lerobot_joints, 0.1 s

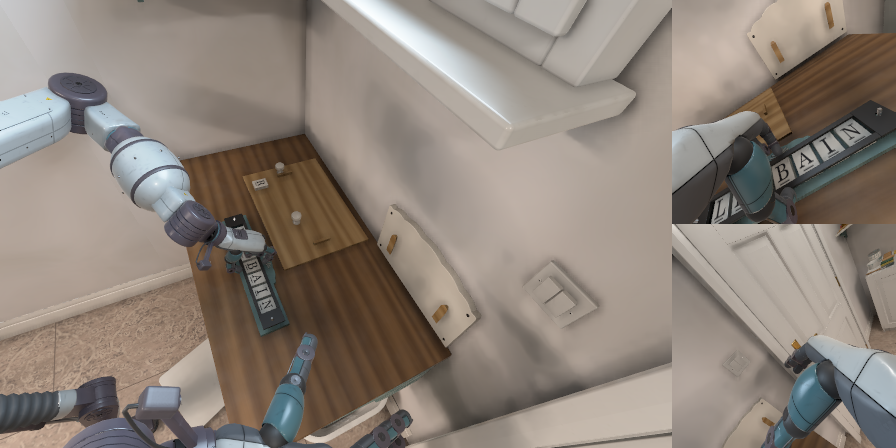R joints 64 53 -18 141 23 -95 131, 679 -275 423, 80 46 -40, 46 -88 -10, 119, tips 21 -14 152, 30 130 154, 6 130 155. L joints 99 57 -96 125 33 -69 83, 635 183 29, -2 -1 -100, -100 -4 2, 37, tips 21 -19 143, 22 -97 144, 8 -56 79. Torso joints 432. Base. Camera 590 -336 855, 32 54 -78, 91 -41 9
{"right_j1.pos": 64.3, "right_j2.pos": 53.1, "right_j3.pos": -17.7, "right_j4.pos": 140.9, "right_j5.pos": 23.4, "right_j6.pos": -94.7, "right_j7.pos": 131.3, "right_grip.pos": 100, "right_thumb_x.pos": 21.3, "right_thumb_y.pos": -13.6, "right_thumb_z.pos": 151.9, "right_index_x.pos": 30.0, "right_index_y.pos": 129.6, "right_index_z.pos": 153.6, "right_middle_x.pos": 5.7, "right_middle_y.pos": 130.2, "right_middle_z.pos": 154.5, "left_j1.pos": 99.3, "left_j2.pos": 57.3, "left_j3.pos": -96.4, "left_j4.pos": 124.6, "left_j5.pos": 32.6, "left_j6.pos": -69.5, "left_j7.pos": 83.0, "left_grip.pos": 31, "left_thumb_x.pos": 20.9, "left_thumb_y.pos": -19.4, "left_thumb_z.pos": 142.9, "left_index_x.pos": 22.5, "left_index_y.pos": -97.3, "left_index_z.pos": 144.4, "left_middle_x.pos": 8.4, "left_middle_y.pos": -56.1, "left_middle_z.pos": 78.8, "t1.pos": 431.7, "forward.pos": 0.0, "left.pos": 0.0, "turn_left.pos": 0.0}

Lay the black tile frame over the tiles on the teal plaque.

{"right_j1.pos": 64.4, "right_j2.pos": 53.1, "right_j3.pos": -17.8, "right_j4.pos": 140.9, "right_j5.pos": 23.4, "right_j6.pos": -94.7, "right_j7.pos": 131.3, "right_grip.pos": 100, "right_thumb_x.pos": 21.3, "right_thumb_y.pos": -13.5, "right_thumb_z.pos": 151.9, "right_index_x.pos": 30.0, "right_index_y.pos": 129.5, "right_index_z.pos": 153.6, "right_middle_x.pos": 5.7, "right_middle_y.pos": 130.2, "right_middle_z.pos": 154.5, "left_j1.pos": 99.3, "left_j2.pos": 57.3, "left_j3.pos": -96.4, "left_j4.pos": 124.7, "left_j5.pos": 32.6, "left_j6.pos": -69.5, "left_j7.pos": 83.0, "left_grip.pos": 31, "left_thumb_x.pos": 20.9, "left_thumb_y.pos": -18.9, "left_thumb_z.pos": 143.9, "left_index_x.pos": 22.5, "left_index_y.pos": -97.3, "left_index_z.pos": 143.2, "left_middle_x.pos": 8.4, "left_middle_y.pos": -56.1, "left_middle_z.pos": 78.7, "t1.pos": 431.6, "forward.pos": -0.1, "left.pos": 0.0, "turn_left.pos": 0.0}
